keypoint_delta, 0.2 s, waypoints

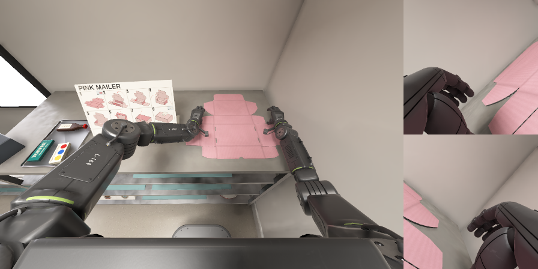R 393 556 573, 6 74 66, 6 -67 74, 61, tips 13 3 103, 18 76 106, 3 76 105, -10 76 102, -24 78 91. L 0 555 569, 16 77 62, -19 64 -74, 60, tips 11 -3 105, 18 -76 106, 3 -76 105, -10 -76 102, -24 -78 91. Base. Head 0 52. Camera 1451, 0 79 62, 100 0 0

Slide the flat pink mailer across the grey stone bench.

R500503501499502497500496503t502495499i500500500m500500500r500500500l500500500 L501503501498503495500496503t504505500i500500500m500500500r500500500l500500500 B475499500
